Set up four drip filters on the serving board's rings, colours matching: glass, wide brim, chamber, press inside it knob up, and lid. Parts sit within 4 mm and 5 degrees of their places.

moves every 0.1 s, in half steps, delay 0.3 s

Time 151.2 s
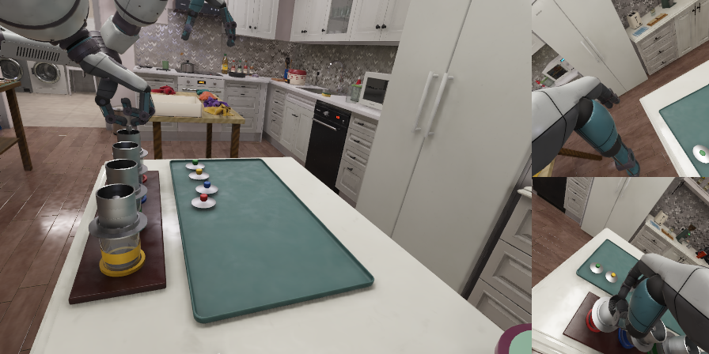C523 R424548422500600500593500536000t524543633i528569637m509555584e437473305 L455490498501600500408500461119t522514652i530370654m506370654e355513524

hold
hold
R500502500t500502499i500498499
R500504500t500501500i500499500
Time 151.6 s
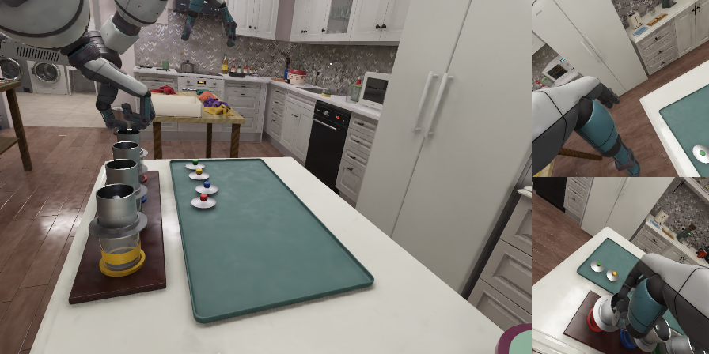C523 R424550422500600500593500536000t524542633i527569636m509555585e437474306 L455490498500600500408500461119t522514652i530370654m506370654e355514524

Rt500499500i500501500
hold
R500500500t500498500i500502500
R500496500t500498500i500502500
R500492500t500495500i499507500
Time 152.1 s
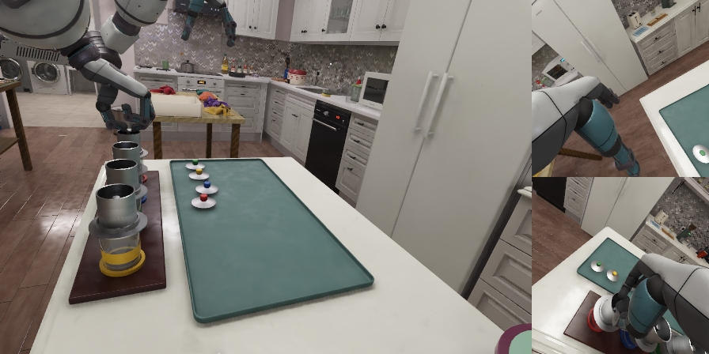C523 R424550422500600500593500536000t524542634i527569636m509555585e438475306 L455490498500600500408500461119t522514652i530370654m506370654e355514524

R502486501i499508500m500499504
R505474507t500498500i499506499m500499506
R516466517t500501500i500501499m500500506
R537480542t500499500i500502499m500500504e503486529
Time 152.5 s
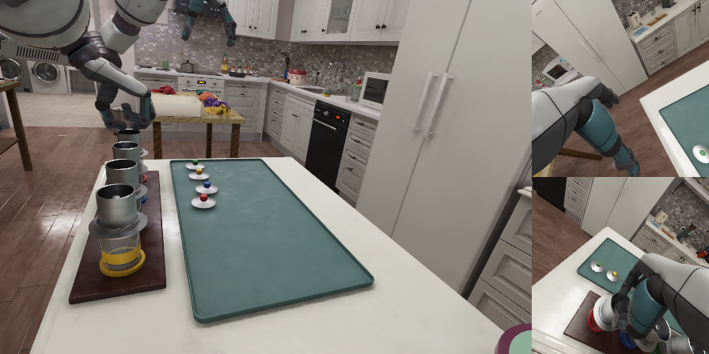C523 R424550422500600500593500536003t524540633i527572636m509555585e437474306 L455490498500600500408500461119t522514652i530370654m506370654e355514524

R556504565t500496500i499504500e511500548
R568526578t500496500e514512564
R570540579t500498500m500500501e515524566
R569550576i500501500e515532566
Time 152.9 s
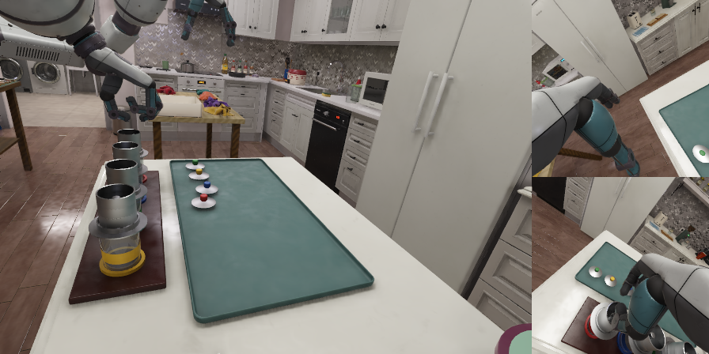C523 R427544426500600500593500536008t524538633i526578635m509554591e437472308 L455490498501600500408501461119t522514652i530370654m506370654e355514524

R566556573e513538561
R561564570e512540560
R555574564e511550557
R548580554e507548556
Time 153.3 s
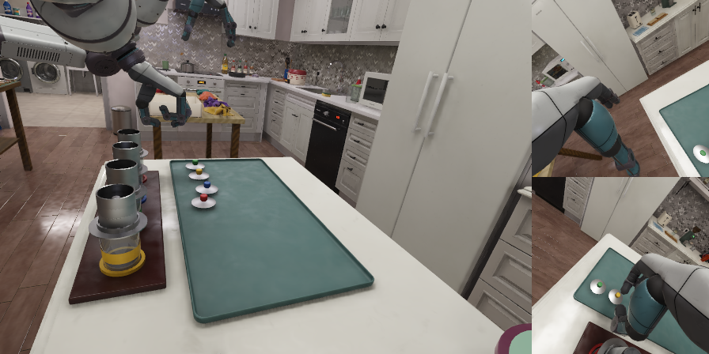C523 R441552442499600499593501536013t524535633i526582635m509554593e440476321 L455490498500600500408500461119t522514652i530370654m506370654e355514524

R539582543e506550546
R523566525e503538529
R509548509
R501524503
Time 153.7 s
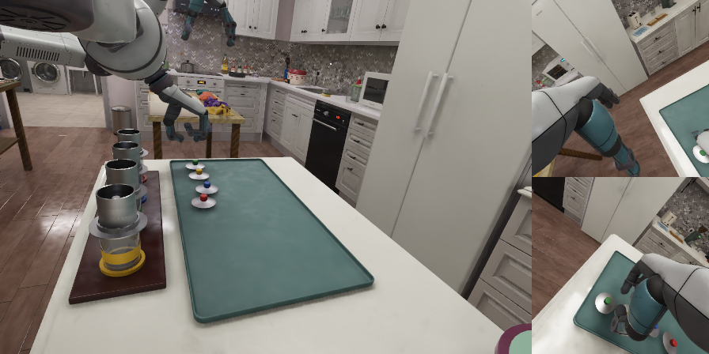C523 R452566455499600499593501536013t524535633i526582635m509554593e442485334 L455490498500600500408500461119t522514652i530370654m506370654e355514524

hold
hold
hold
R500510500
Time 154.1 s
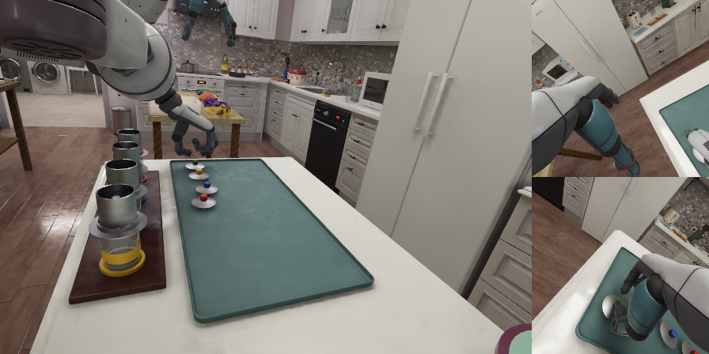C523 R456576459500600500593500536013t524535633i526582635m509554593e443490338 L455490498500600500408500461119t522514652i530370654m506370654e355514524

R500518500
R498524499
R500522500t500502500i500498500
R501518498t500505500i500495500
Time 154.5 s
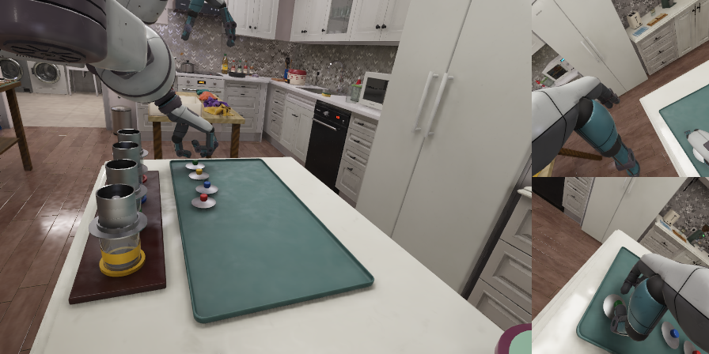C523 R456577459500600500593500536013t524535633i526582635m509554593e443491338 L455490498501600500408500461119t522514652i530370654m506370654e355514524

R501510498
R500504500i501495500
Ri501495500
Rt500501500i501495500
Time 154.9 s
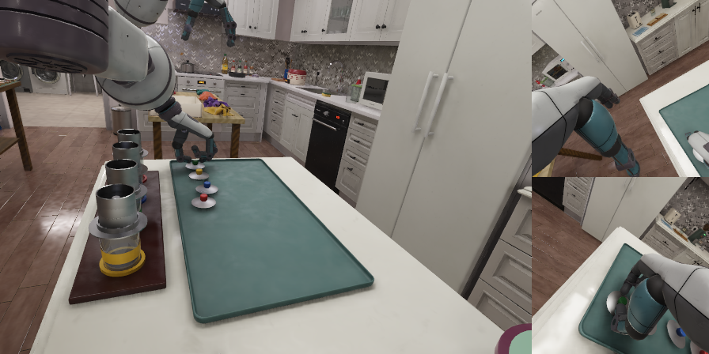C523 R456581459500600500593500536009t524537633i526579635m509554593e443494338 L455490498500600500408500461119t522514652i530370654m506370654e355514524

Rt500502500i500495500
Rt500499499i500499499
Rt500501498i500498498m500500498
Rt501503498i501497498m500499496
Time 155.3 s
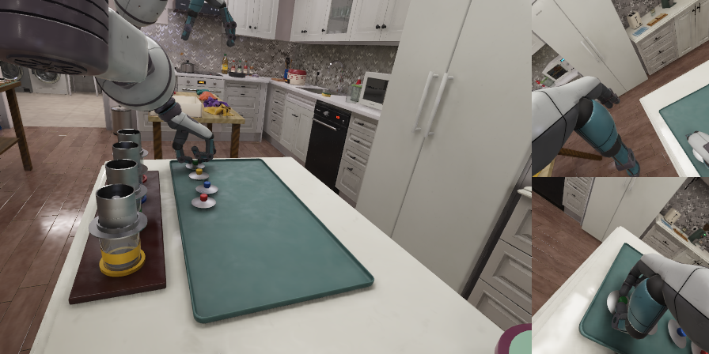C523 R456581459500600500593500536004t524540634i527574636m509554593e443494338 L455490498500600500408500461119t522514652i530370654m506370654e355514524

Rt501504499
R500498500i501497499m500500496
R500484500i500496499m500500496
R501466498t500504499m500500496e499476493
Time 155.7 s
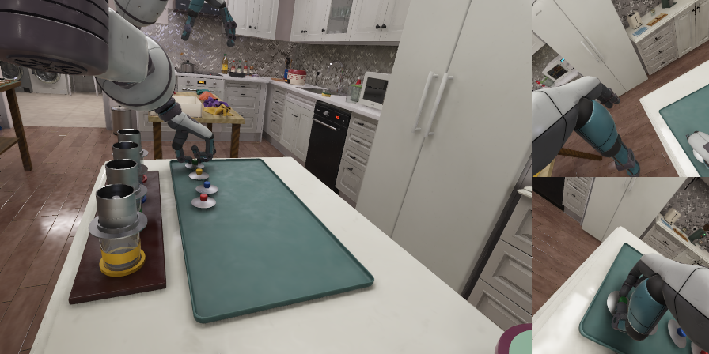C523 R456581459500600500593500536003t524540632i527573635m509554590e443494338 L455490498500600500408500461119t522514652i530370654m506370654e355514524

R500436491m500500496e497458487
R497412480i501496498m500500496e496446473
R492404460m500500496e494444450
R489410438e492448428
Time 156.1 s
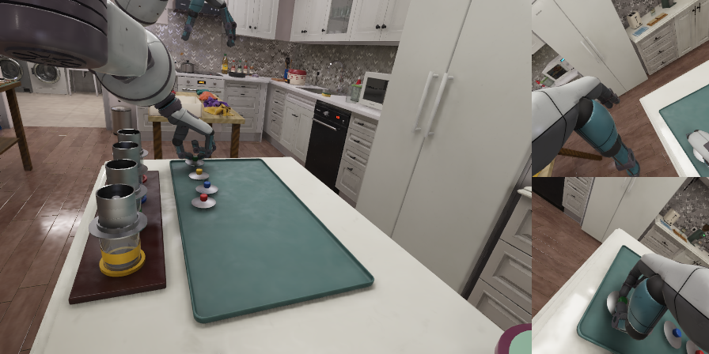C523 R456577459500600500593500536003t524540633i527573636m509553585e443492338 L455490498500600500408500461119t522514652i530370654m506370654e355514524

R488426419m500501497e490460416
R489434409e486466405
R488448401e481474398
R488454397m500501499e476478395
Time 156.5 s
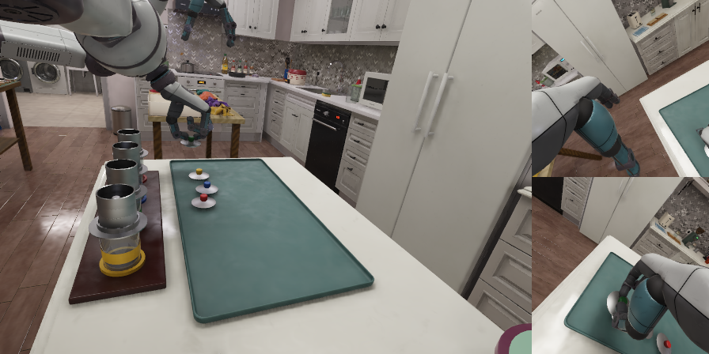C523 R454558449501600500593499536003t524540633i527573636m509554581e442482328 L455490498501600500408500461119t522514652i530370654m506370654e355514524

R484466392e471488390
R484470392e466492388
R485472391e459492388
R486478389
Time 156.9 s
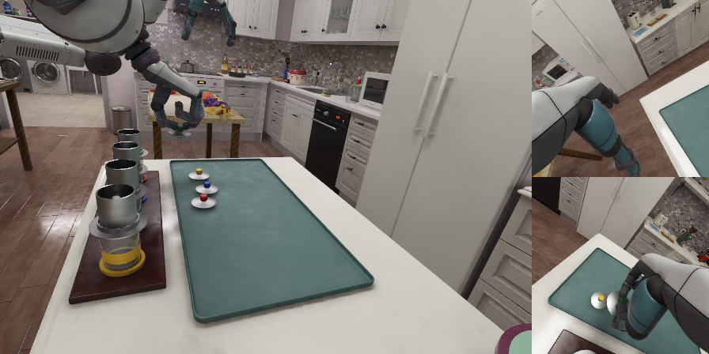C523 R451548429501600501593499536003t524540633i527573636m509555579e438476307 L455490498501600500408500461119t522514652i530370654m506370654e355513524

R484482388
R484484388
R484490388e434518389
R484496388e426524390
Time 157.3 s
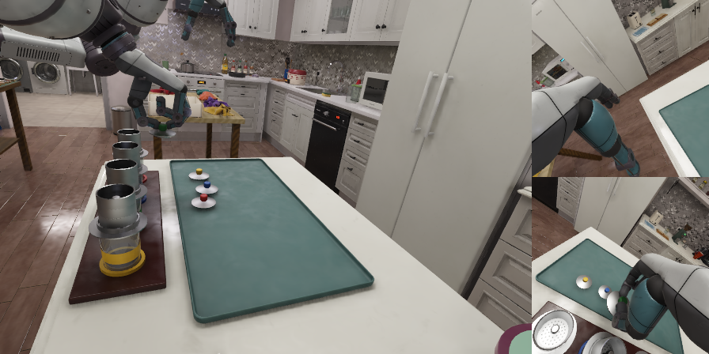C523 R448542407501600501593499536004t524540633i527573636m509555579e430475284 L455490498501600500408500461119t522514652i530370654m506370654e355514524

R484500392e423530397
R485506402e424532411
R491516430
R495520461t500503499m500500501
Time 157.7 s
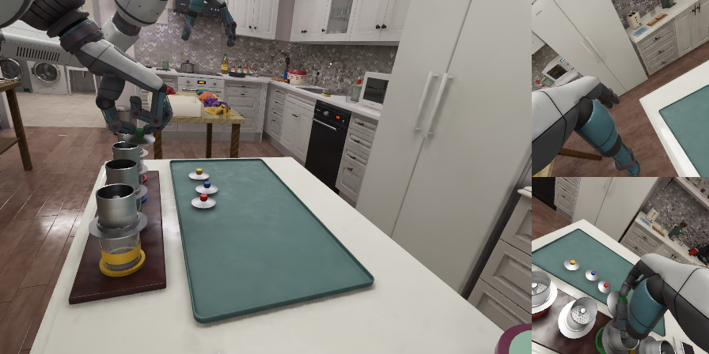C523 R445540384501600501593499536003t524540633i527573636m509555579e417480260 L455490498501600500408500461119t522514652i530370654m506370654e355514524

R500514487m500500502
Rt500502500i500497499m500500504
Rm500499504
hold
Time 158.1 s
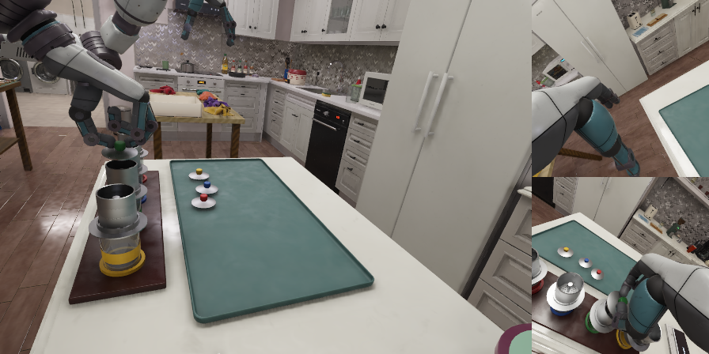C523 R443543371500600501593499536004t524540633i527572636m509555579e404486246 L455490498501600500408501461119t522514652i530370654m506370654e355514524

Rt501502499m500500502
R499500502496500495500
R499502502491500491500
R498506504490500488500
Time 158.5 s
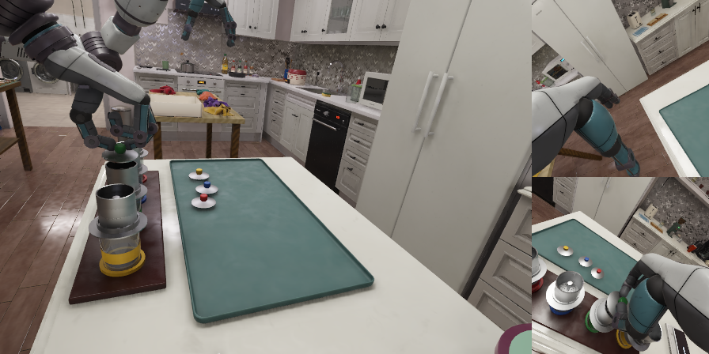C523 R443544371500600500593500536003t524540634i527572636m509554583e404486246 L455490498500600500408500461119t522514652i530370654m506370654e355514524

R499508502491502486500
R499512502
R498516499
R501514498
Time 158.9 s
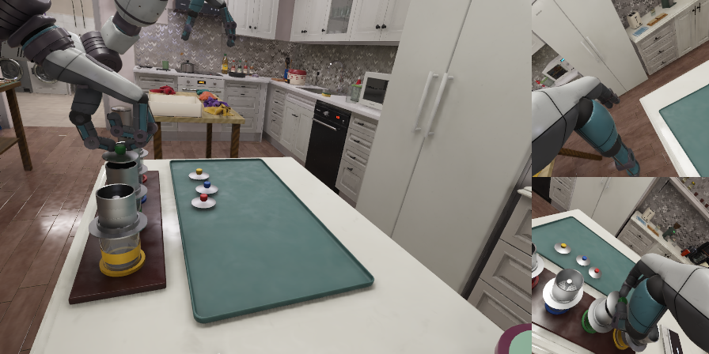C523 R443544371506600495593496536004t525540633i527572636m509555584e406485248 L455490498500600500408500461119t522514652i530370654m506370654e355514524

R500510500t500503499i501497498
hold
R500502500m500500499
hold
